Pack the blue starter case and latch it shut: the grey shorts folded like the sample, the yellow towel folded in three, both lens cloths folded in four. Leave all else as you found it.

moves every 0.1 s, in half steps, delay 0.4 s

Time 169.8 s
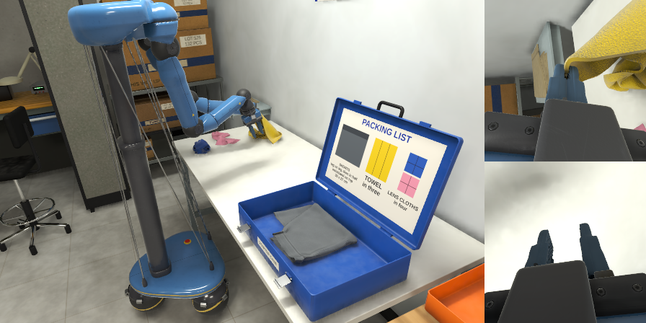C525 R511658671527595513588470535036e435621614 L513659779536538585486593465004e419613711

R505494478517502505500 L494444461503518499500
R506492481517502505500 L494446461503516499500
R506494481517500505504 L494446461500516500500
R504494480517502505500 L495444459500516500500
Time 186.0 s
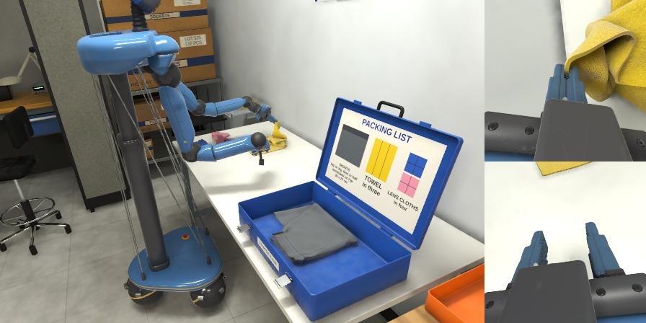C525 R512678662507560580597478508050e428652616 L543675767579561493439579505004e424634738

L510498470 B500516500
L510498470 B500516500
L512500470 B500515500
L511500472 B500514500
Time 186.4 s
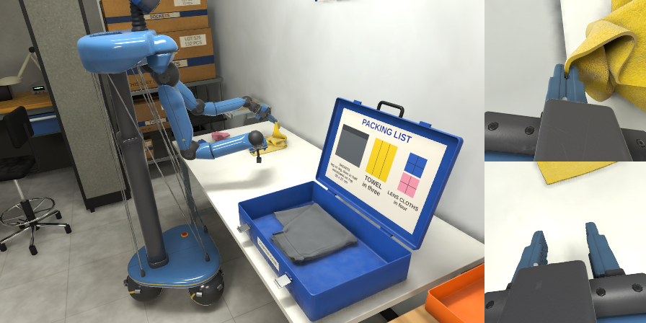C525 R509678669507560580597478508050e425652623 L544675767579561493439579505004e423634742

L510500476 B500514500
L510500476 B500513500
L509498478 B500512500
L506498479 B500511500
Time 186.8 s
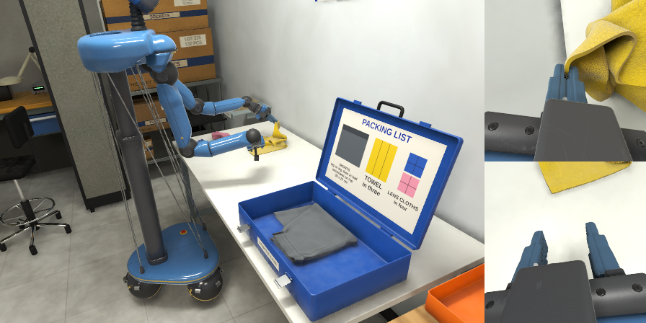C525 R507678674507560580597478508050e423652628 L543675767579561493439579505004e422633745

L506500481 B500510500
L505500483 B500509500
L505500487 B500507500
L504500491 B500505500
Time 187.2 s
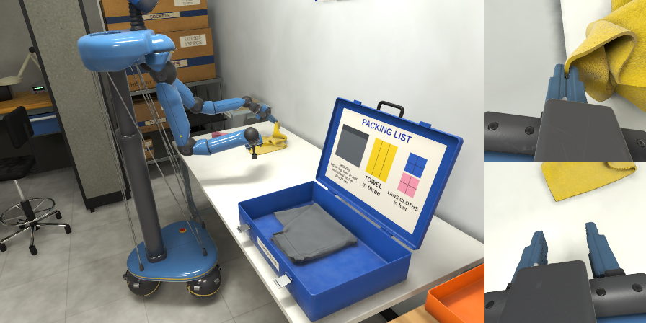C525 R505678680507560580597478508050e421652633 L544675767579561493439579505004e421633748

L504500491 B500504500
B500503500
L501498496
hold
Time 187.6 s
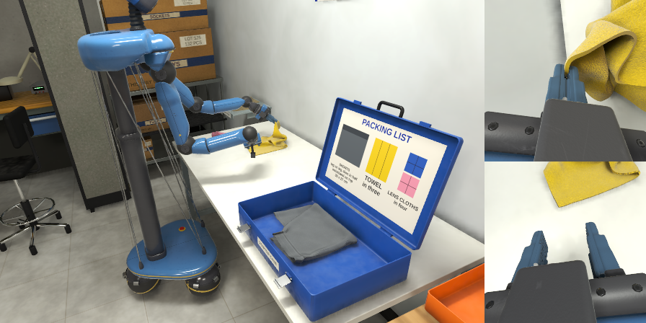C525 R503678684507560580597478508050e420652637 L543675767579561493439579505004e420633751

hold
hold
hold
R500498504500504500500
